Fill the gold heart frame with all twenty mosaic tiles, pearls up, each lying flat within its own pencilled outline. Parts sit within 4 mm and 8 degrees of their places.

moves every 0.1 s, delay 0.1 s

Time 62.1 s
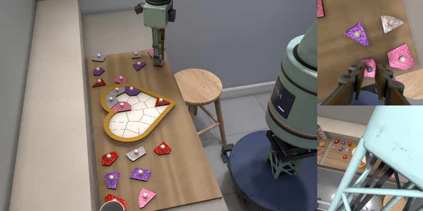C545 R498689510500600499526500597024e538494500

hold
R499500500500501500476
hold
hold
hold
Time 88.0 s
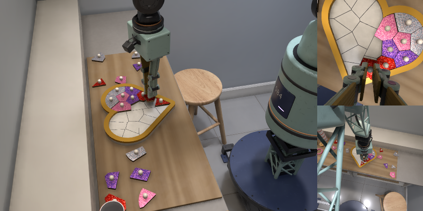C545 R490679450500600500449500586011e542489458

hold
R500506500
R501512500500501500500
R500515500
R500512500
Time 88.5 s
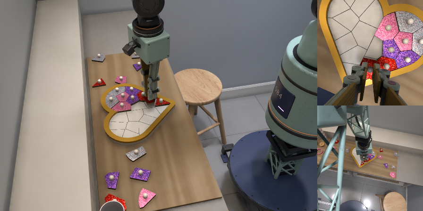C545 R490682450501600500450500587011e540490457

R500508501
R501506501
R501503501
R500502500
R500501500
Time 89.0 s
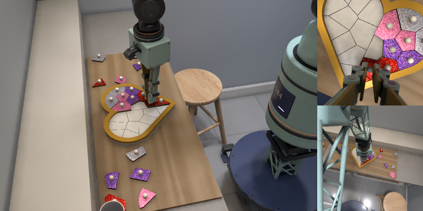C545 R491686450500600500450500587011e537493457

hold
hold
R500501500500500500512
hold
hold
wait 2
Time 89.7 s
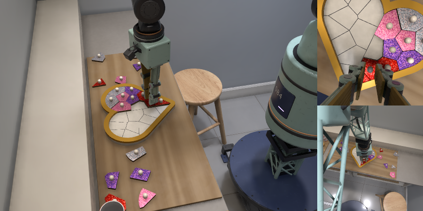C545 R491686450500600500450500587024e536493457

hold
R500497500
R500492500
R500487499
R499485498
R496486490500501500500
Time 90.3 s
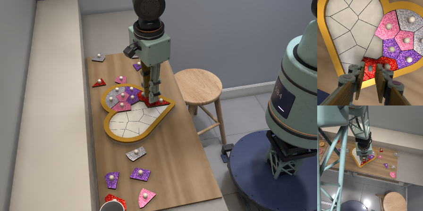C545 R491683450500600500450500587024e539491457

R493488478500502500500
R487493462500504500500
R482497447500506499500
R479500437500507499500
R478501432499507500500
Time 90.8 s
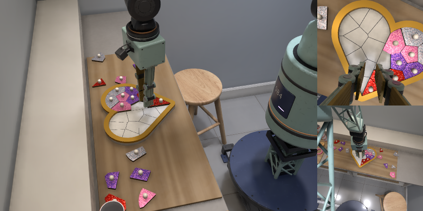C545 R486678436500600501455500589024e541490449

R477500431499507501500
R476501430498507501500
R477500430498507501500
R478501431497507501500
R479502434497507501500
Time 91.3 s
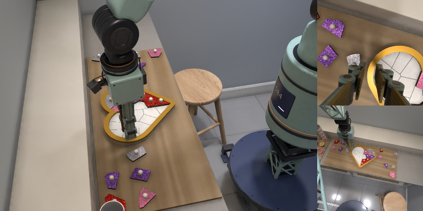C545 R473678401501600502467498594024e537499428

R480506441498506501500
R484510453498504501500
R489515469497503502500
R494517484497502502500
R498518495
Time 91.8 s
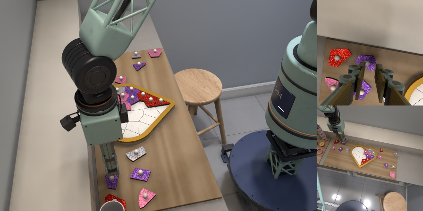C545 R464681374501600502476498597024e533510412

R499516499
R500512501
R499507500
R500503501
hold
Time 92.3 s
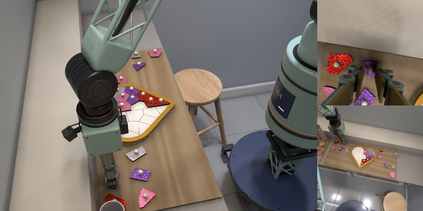C545 R464689373500600500477500597024e530514410

R500500500
hold
hold
R500500500500500500476
hold
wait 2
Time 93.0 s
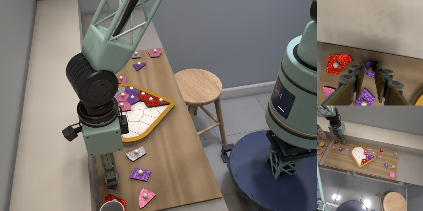C545 R464689373500600500477500597018e530514411

hold
hold
R500499500
R500492500
R500483500
R501476502500501500500
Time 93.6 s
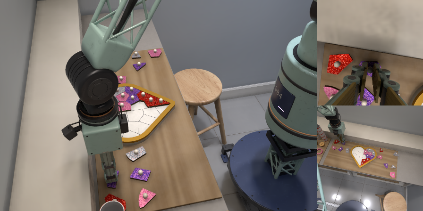C545 R464687373500600500477500597011e531513411

R501475505500502499500
R503478516500508499500
R506485529500514499500
R510493546500522500500
R512497557500528500500
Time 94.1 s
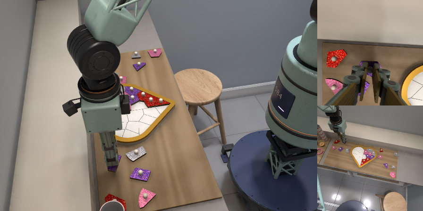C545 R466676381499600499491501600011e536505417

R513499564501532499500
R514500567501533498500
R514500567502533498500
R515500568502533499500
R515500567502533499500
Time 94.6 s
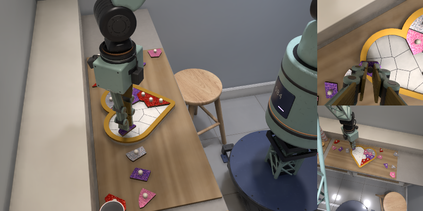C545 R473676414499600498547502588011e538496436

R514502565502532499500
R512504557502528499500
R510505546502523499500
R506505530502515499500
R503504516503508499500
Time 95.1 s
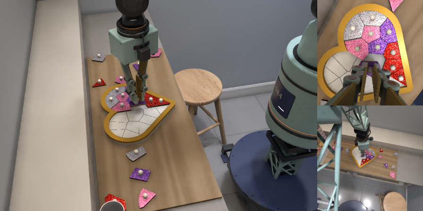C545 R480678443499600498583502555011e539491454

R501504505
R500504501
hold
hold
hold
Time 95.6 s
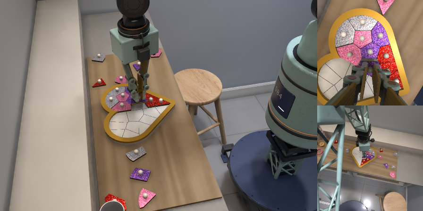C545 R480679445500600500585500552011e538492455

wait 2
R500504499
R500509498
R500512498
R500511499
R500508500
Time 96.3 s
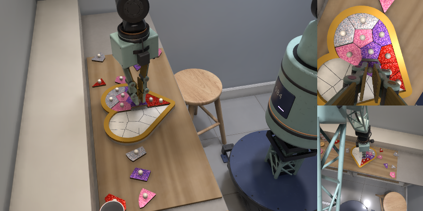C545 R480683445500600500585500552011e536494454

R500506501
R499504502
R499503502
R499503501
hold
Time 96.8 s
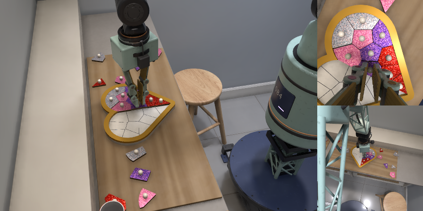C545 R480685445500600500585500552011e533496454

R500501500
hold
hold
hold
R500500500500500500512
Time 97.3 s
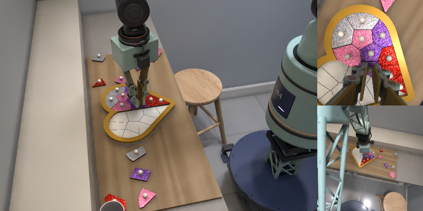C545 R480686445500600500585500552011e533496454

hold
hold
hold
R500498500
R500493500
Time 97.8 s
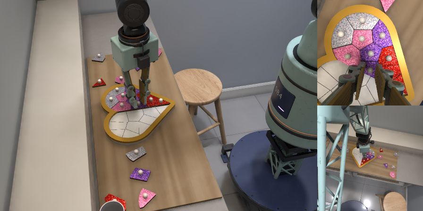C545 R480686445500600500585500552024e533496454

R499488501
R498484502500501500500
R492486507500504500500
R483488515500508500500
R470494526499514499500
